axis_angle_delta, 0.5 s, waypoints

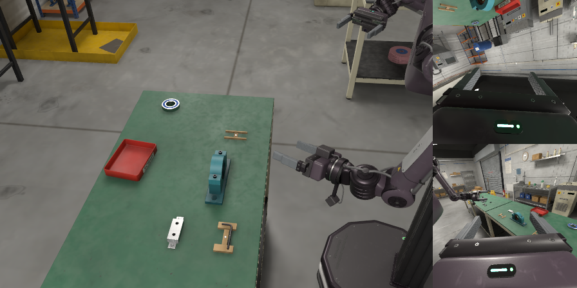R 330 -165 417, 35 93 -7, 94 -35 -2, 110. L 361 436 338, 96 -26 -7, 27 90 34, 110. Base. Camera 157 1239 1076, 35 -67 -66, -90 -43 -4

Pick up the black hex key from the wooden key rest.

right position: 0.0 0.1 0.0; rotation: -0.99 -0.16 0.06 0.1
left position: 0.0 0.1 0.0; rotation: -0.97 -0.24 0.03 0.1
base: 1.9 7.0 3.3
